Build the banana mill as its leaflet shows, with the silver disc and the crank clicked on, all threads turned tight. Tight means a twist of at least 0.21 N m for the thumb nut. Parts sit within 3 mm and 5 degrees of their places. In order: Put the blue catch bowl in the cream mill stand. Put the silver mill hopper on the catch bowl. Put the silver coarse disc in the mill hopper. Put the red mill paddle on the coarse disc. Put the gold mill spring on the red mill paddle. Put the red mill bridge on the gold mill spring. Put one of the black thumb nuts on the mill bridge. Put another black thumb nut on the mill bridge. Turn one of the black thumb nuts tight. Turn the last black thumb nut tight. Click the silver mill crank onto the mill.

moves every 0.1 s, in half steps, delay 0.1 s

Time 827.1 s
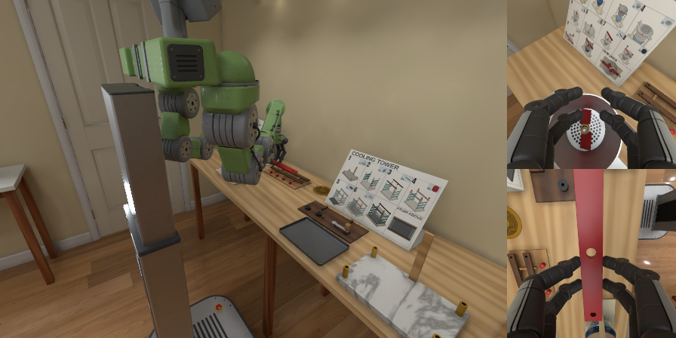C524 R524610527501600498416500445024t519480646i518521646m482521646r482481647e503570457 L476599607515576564597500478024t518520647i518480646m482480646r482520647e442586502

R457472519500502500500
R479484507
R494494499
hold
hold
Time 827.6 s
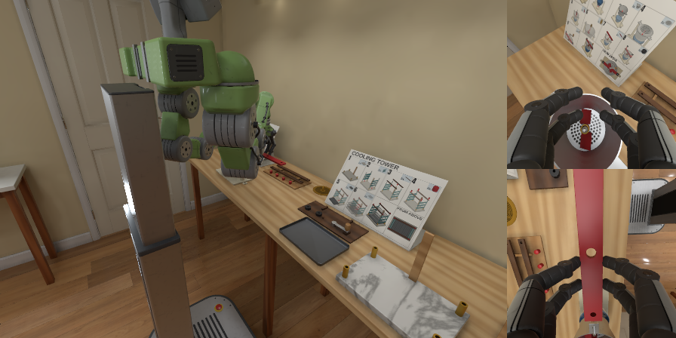C524 R514604532502600498416500446024t519480646i518521646m482521646r482481647e499565461 L476599607515576564597500478024t518520647i518480646m482480646r482520647e442586502

hold
B500504500
B500511500
B500520500
B500527500
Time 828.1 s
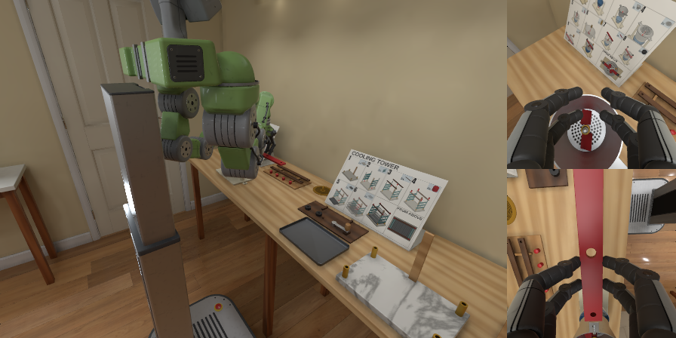C524 R514604533501600499416500446024t519480646i518521646m482521646r482481647e498565463 L475599608515575564597500478024t518520647i518480646m482480646r482520647e440586504

B500534500
R495500503 B500540500
B500546500
B500550500
B500554500
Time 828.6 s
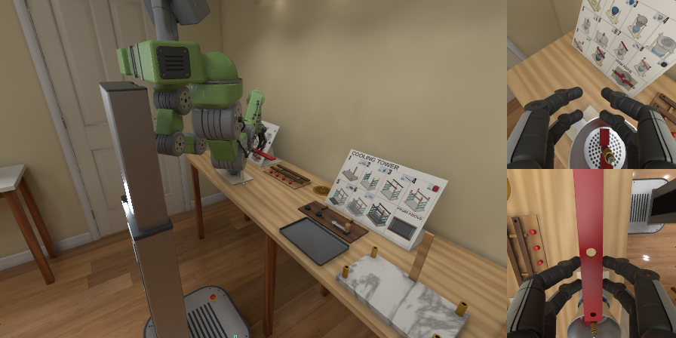C524 R503604550501600498416500446024t519480646i518521646m482521646r482481647e487565479 L464599625515576564597500478024t518520647i518480646m482480646r482520647e430586520

B500556500
B500557500
B500556500
B500555500
B501553500
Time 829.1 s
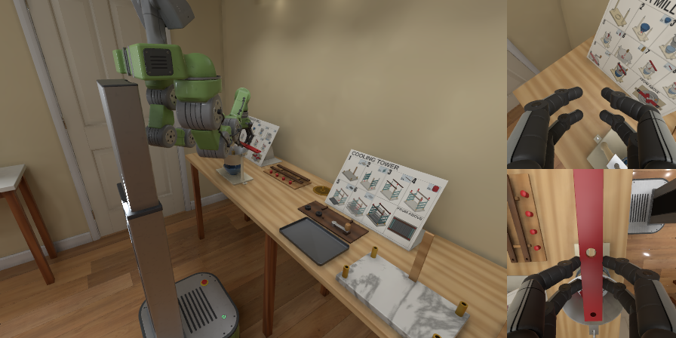C524 R486604576502600498416500446024t519480646i518521646m482521646r482481647e471565504 L448600651515576564597500478024t518520647i518480646m482480646r482520647e413586546

B501550500
B500545500
B500540500
B500534500
B500527500
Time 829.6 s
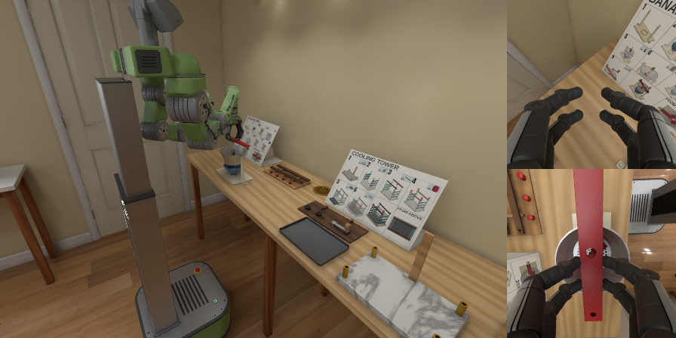C524 R472604598502600498416500446024t519480646i518521646m482521646r482481647e457565526 L434600673515576564597500478024t518520647i518480646m482480646r482520647e399586567

B500519500
B500511500
hold
hold
hold
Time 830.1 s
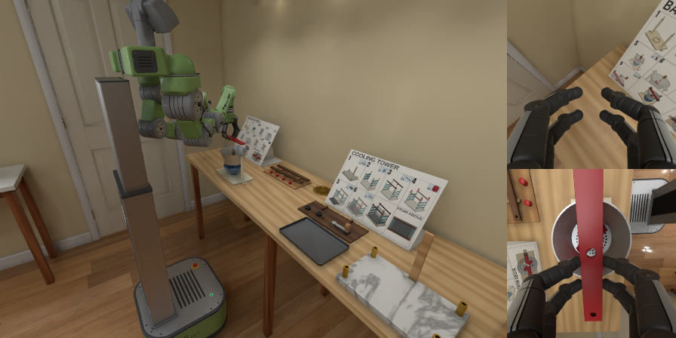C524 R467604606502600498416500446024t519480646i518521646m482521646r482481647e452565534 L429600680515576564597500478024t518520647i518480646m482480646r482520647e394586575

hold
hold
hold
hold
hold
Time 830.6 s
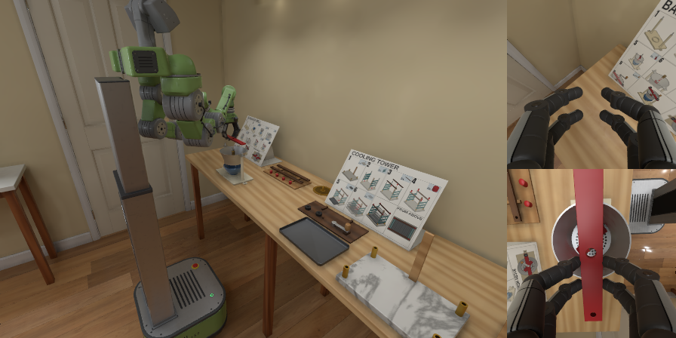C524 R467604605501600498416500446024t519480646i518521646m482521646r482481647e452565534 L429600680515576564597500478024t518520647i518480646m482480646r482520647e394586575

hold
R499512496
R498526498e500512502
R496528501e500512498
R496522501e500510498
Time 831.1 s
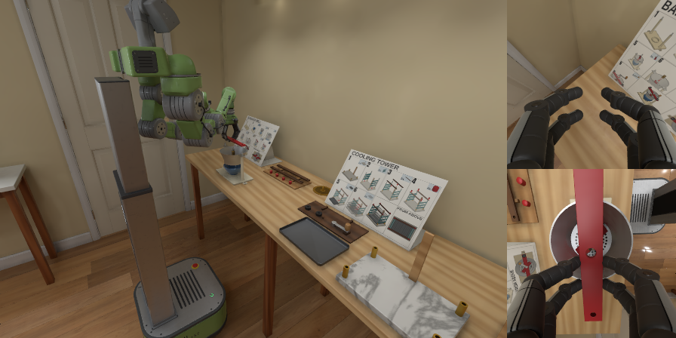C524 R467607605501600498416500446024t519480646i518521646m482521646r482481647e452567534 L429599679515576564597500478024t518520647i518480646m482480646r482520647e394586575

R497514497
R499506496
R501502496
L499498496
R499498496
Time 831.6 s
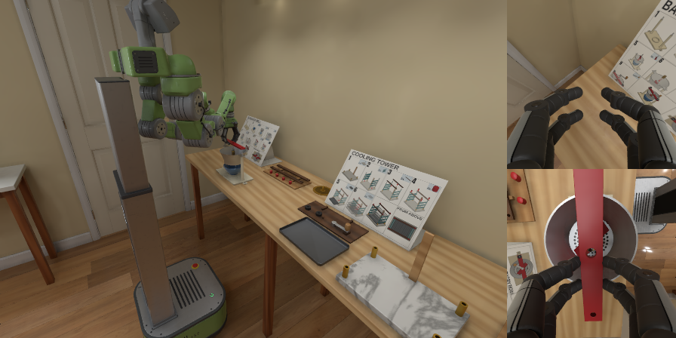C524 R467611606501600498416500446024t519480646i518521646m482521646r482481647e452569533 L429599680515576564597500478024t518520647i518480646m482480646r482520647e394586575

hold
hold
R499502496502500502500
R497506497
R498508498
R498508498502498500500
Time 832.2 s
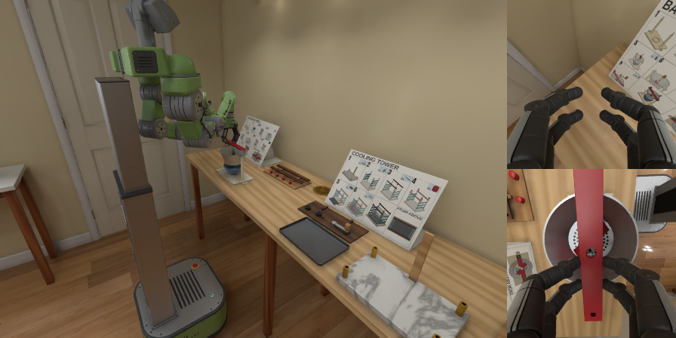C524 R466612606501600499416500446024t519480646i518521646m482521646r482481647e452570533 L429600680515576564597500478024t518520647i518480646m482480646r482520647e394586575

R500508498
R499508496502500500500
R499508496
R499510496
R500508498
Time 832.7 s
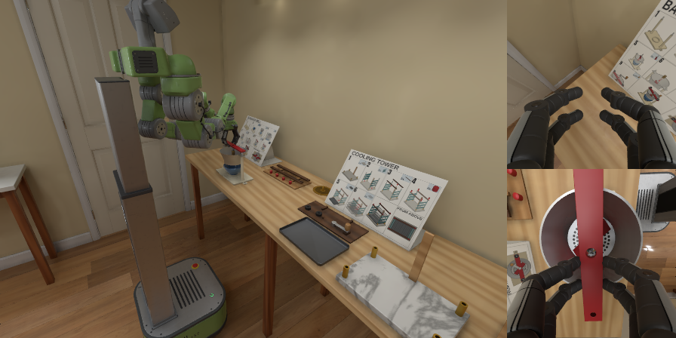C524 R466615606501600500416501446024t519480646i518521646m482521646r482481647e451572532 L429600680515576564597500478024t518520647i518480646m482480646r482520647e394586575

R499508496
R499508496
R499508496
R498508498
R497508497
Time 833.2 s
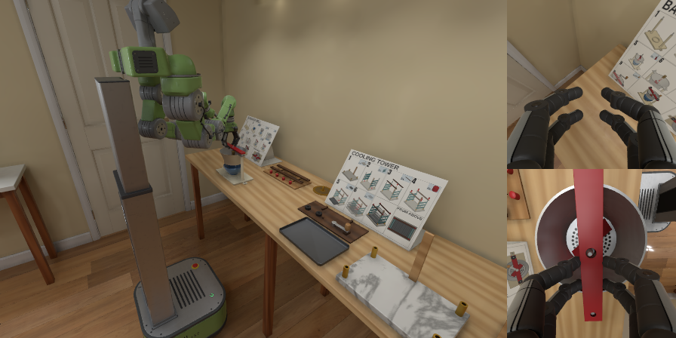C524 R466618606501600500416501446024t519480646i518521646m482521646r482481647e451574532 L429600680515576564597500478024t518520647i518480646m482480646r482520647e394586575

R497508497
R499508496
R499508496
R499508496
hold
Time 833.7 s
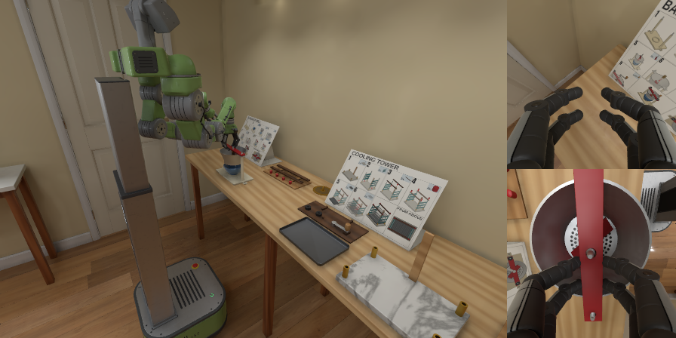C524 R466621606501600500416501446024t519480646i518521646m482521646r482480647e451576532 L429600680515576564597500478024t518520647i518480646m482480646r482520647e394586575

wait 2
Rt500506498i500491497m500490497r500511497
Rt500499500i500499500m500499500r500501500
R499498496i500501500m500501500r500499500
R499496496t500499500i500502500m500501500r500499500
R500496498t500498500i500502500m500502500r500499500
R500492498t500498500i500503500m500503500r500498500
R499470496t500495500i500505500m500505500r500493499
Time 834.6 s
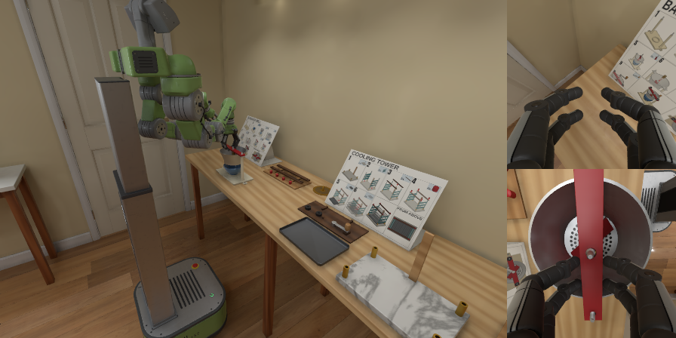C524 R466621606501600500416501446030t519477646i518523646m482523647r482478647e451576532 L429600680515576564597500478024t518520647i518480646m482480646r482520647e394586575

R499450496i500504500r500494499
R499444496
R499452496
R500470498t500499500
hold
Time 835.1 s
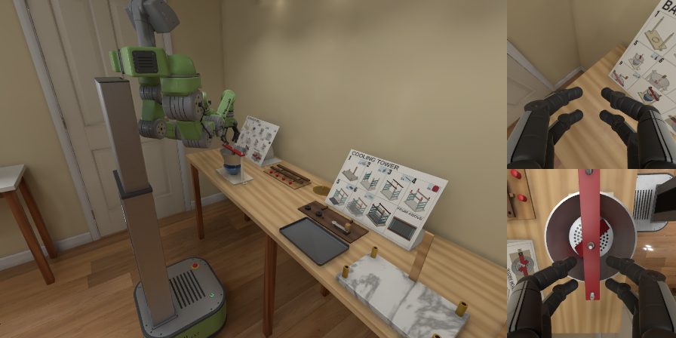C524 R466609606501600501416501446039t519473646i518528646m482528647r482472646e451570533 L429599680515576564597500478024t518520647i518480646m482480646r482520647e394586575

hold
hold
R515500476500496500500t500505500i500495500m500495500r500504500
R533500454500492500500
R551502434500488500500m500495500r500504500
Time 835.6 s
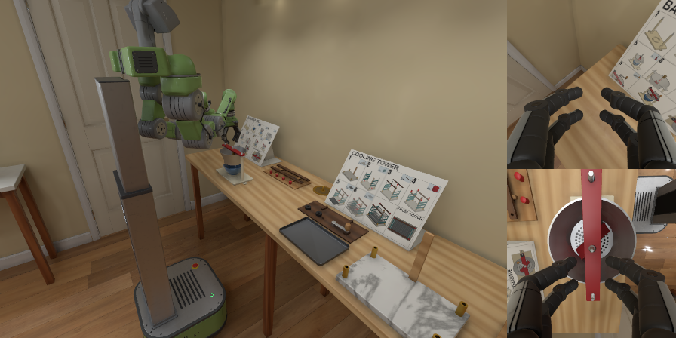C524 R468609603501600500417501444035t519474646i518526646m482526647r482473646e452569532 L429600680515576564597500478024t518520647i518480646m482480646r482520647e394586575

R565504419500484500500t500504500i500496500m500496500r500504500
R569504412500482500500m500497500r500504500
R571504411498482500500t500503499i500495499m500494498r500505499
R572504413498482500500t500501500i500499500m500499500r500501500
R572506413498482500500t500503499i500496499m500495499r500504499
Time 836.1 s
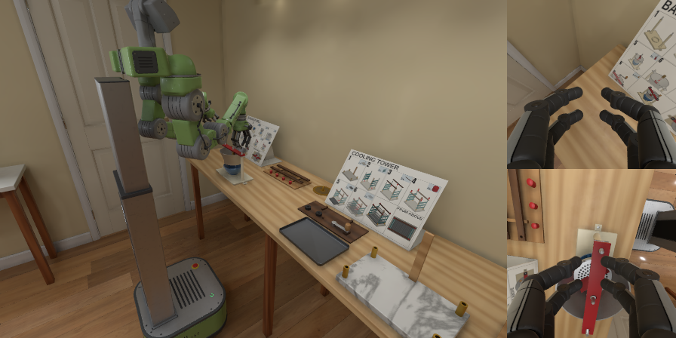C524 R486610582500600501427501432024t519480646i518520646m482519646r482479646e457573515 L429599679515576564597500478024t518520647i518480646m482480646r482520647e394586575

R572506413498482498500t500507498i500491497m500490497r500509497
R574508413498482498500t500499501i500501501m500501501r500500501
R574512413498482500500m500504501
R574516413498482500500
R574518415498482500500e516496462 Le500502502
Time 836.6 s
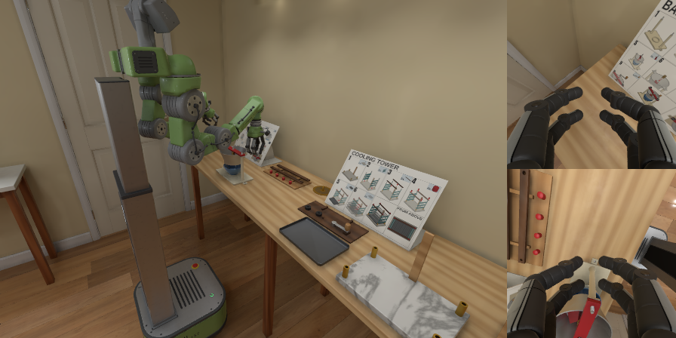C524 R506613559500600501439501421022t519480647i518519646m482518646r482481646e462574501 L429599680515576564597500478024t518520647i518480646m482480646r482520647e394586575

R574520417498482498500i500501500
R575524419500482498500
R575528421500482498500
R573530421500482498500
R574532423500484500500
